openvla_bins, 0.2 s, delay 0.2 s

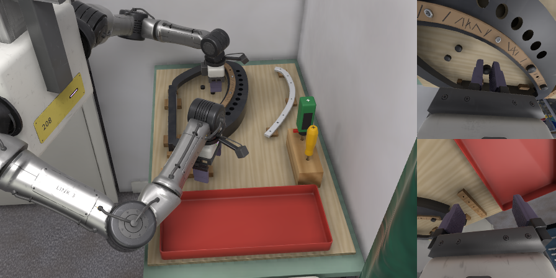R -1 67 1255, 2 72 69, -33 66 -68, 94. L 25 -183 1615, 2 72 69, 5 69 -72, 16. Base. Camera 1084, -2 -72 -69

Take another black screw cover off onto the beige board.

128 128 128 128 128 128 255 127 145 145 128 128 128 0 128 128 128
